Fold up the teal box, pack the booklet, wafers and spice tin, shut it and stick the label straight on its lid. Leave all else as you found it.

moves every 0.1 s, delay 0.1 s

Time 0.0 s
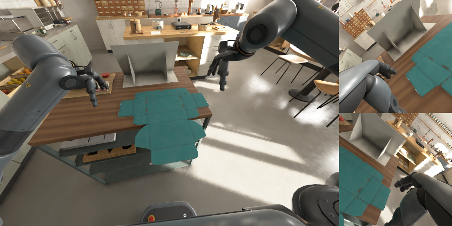C547 R548562355500600500490500600096t517487622i529606624m506607625r482607621e617541277 L425575346500600501509501400096t517513622i529394623m506393625r482393621e382578260

hold
B505500500
B518500500
B534500500
B545500500
B547500500
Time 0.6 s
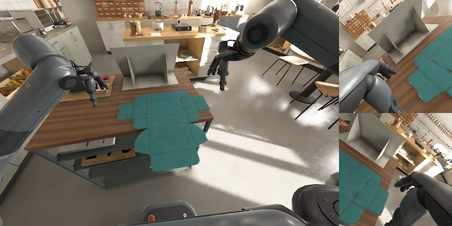C547 R548562355500600501490499600096t517487622i529606624m506607625r482607621e617541277 L425575346500600501509501400096t517513622i529394623m506393625r482393621e382578261

B540500500
B526500500
hold
hold
hold
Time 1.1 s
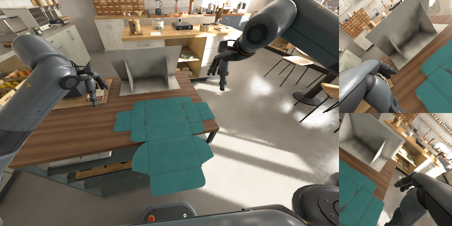C547 R548562355500600501490499600096t517487622i529606623m506607625r482607621e617541277 L425575346500600501509501400096t517513622i529394623m506393625r482393621e382578261

hold
hold
hold
hold
hold
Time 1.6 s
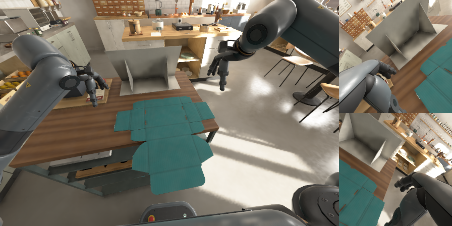C547 R549562355500600500490500600096t517487622i529606623m506607625r482607621e617541276 L425575346500600501509501400096t517513622i529394623m506393625r482393621e382578260

R500498499 L500498499
R500494501e500493500 L500494501e500494500
R500486501e500485500 L500486501e500485500
R500478500e500479500 L500478500e500479501
R500473499e499479502 L500473498e500477502
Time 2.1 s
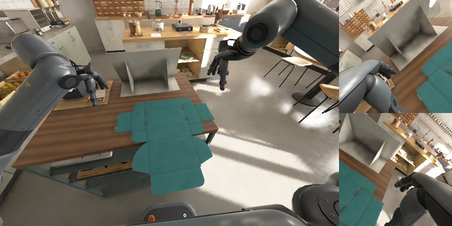C547 R548562355500600500490500600096t517487622i529606623m506607625r482607621e617541276 L425575346500600501509501400096t517513622i529394623m506393625r482393621e382578260

R500475499e500479501 L500476499e500478501
R500478500e500479500 L500478500e500478500
R500480500e500479500 L500480500e500479500
R500480500e500480500 L500479500e500480500
R500484499e501480499 L500483500e500482499
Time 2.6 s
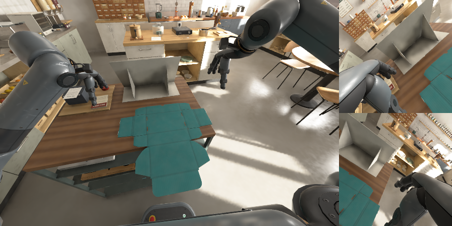C547 R548561355500600500490500600096t517487622i529606623m506607625r482607621e617541277 L425574346500600501509501400096t517513622i529394623m506393625r482393621e382577261

R500491500e501485498 L500491500e500487497
hold
R500500500
hold
hold
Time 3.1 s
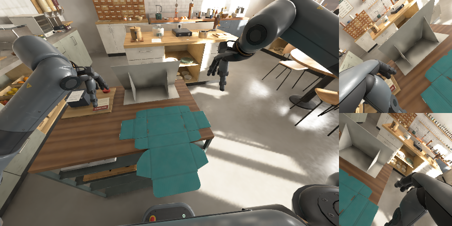C547 R548563355500600500490500600096t517487622i529606623m506607625r482607621e617541276 L425576346500600501509501400096t517513622i529394623m506393625r482393621e382578260

Lt500498500i500496498m500495499r500496499
Lt499488502i501493497m500485496r499486494
Lt498477503m500485495r499486494
Lt498467502i501494497m500485494r499486493
Lt500466499i501494497m500486493r499487492
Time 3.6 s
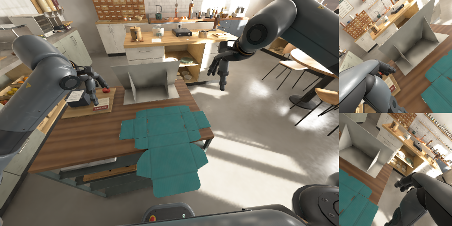C547 R548562355500600500490500600096t517487622i529606623m506607625r482607621e617541276 L425575346500600501509501400091t515491625i530389621m506377620r481378615e382578260

Lt504464493i501494497m500486492r499487491
Lt506466489m500488493r499488490
Lt507469485i501494497m500491495r499488489
Lt506472482i501494497m500494497
Lt506475479i501494497m500495497r499495495
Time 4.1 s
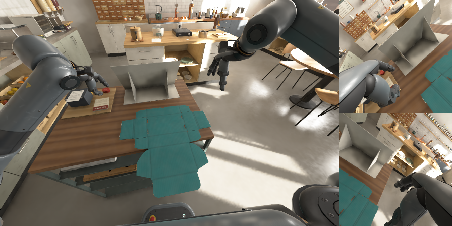C547 R548562355500600500490500600096t517487622i529606623m506607625r482607621e617541276 L425575346500600501509501400049t523435606i530381617m506358610r478358599e382578260

Lt506480479i501494496m500495496r500497497
Lt504487485i501494496m500495497
Rt500506501i501509496m500509498r499509497 Li501495496m500496498
Rt499513502i501506497m500515495r499514494 Li501494495m500497498
Rt498527503i501506497m500515495r499514494 Li501494495m500496496
